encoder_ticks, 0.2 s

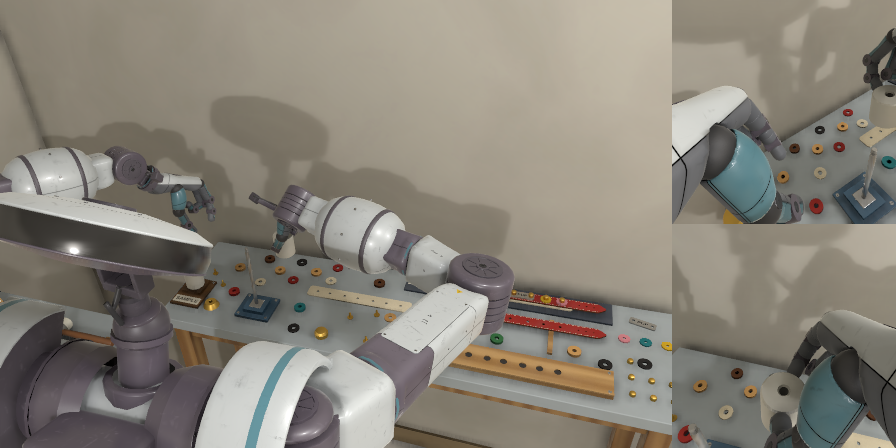R joints 98 26 -83 99 44 -65 93, 792 117 1038, 5 42 -90, 99 -10 1, 27, tips 23 24 135, 25 89 135, 9 55 80. L joints 128 65 -115 97 102 -40 18, 766 337 1081, -8 -28 -96, -97 25 1, 29, tips 21 -24 153, 22 -92 155, 9 -54 93. Torso joints 497. Camera -344 -437 1934, 78 28 -57, 29 -95 -7
3164,2346,1104,3169,2549,1314,3105,27,23,24,135,25,89,135,9,55,80,3509,2786,736,3148,3209,1587,2253,29,21,-24,153,22,-92,155,9,-54,93,497

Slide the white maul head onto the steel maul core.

3184,2326,1115,3192,2580,1292,3094,12,24,34,133,26,79,132,9,55,79,3509,2786,736,3149,3208,1587,2254,28,22,-24,153,22,-92,155,9,-54,92,497
